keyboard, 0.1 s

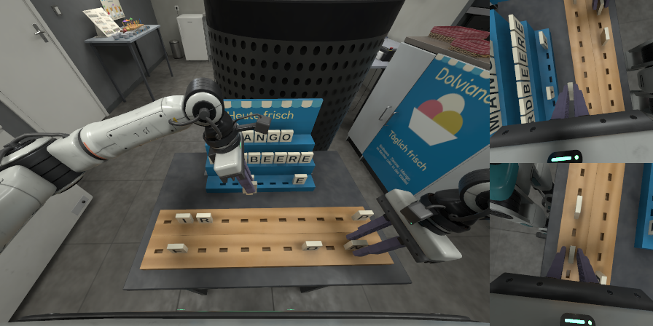R 289 455 126, -31 95 -1, -2 1 100, 28. L 14 378 256, 31 95 1, 2 0 -100, 11. Base. Head 0 48. Camera 1353, 0 74 67, 100 0 0

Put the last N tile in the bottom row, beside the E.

L> a22 f1 w9 x11
